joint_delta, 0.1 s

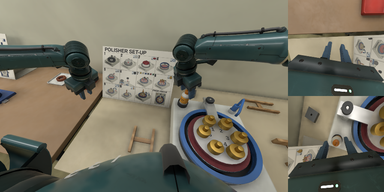R joints 108 19 -107 94 92 -92 -47, 486 -98 948, 17 -30 -94, -87 -50 0, 50. L joints 117 66 -118 123 82 -94 -51, 392 345 934, 10 33 -94, 96 -26 1, 27. Torso joints 336. Base. Head 12 45. Camera 109 17 1266, 69 15 -71, 21 -98 0

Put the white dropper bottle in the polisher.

R545507524496541463480530 B500500500
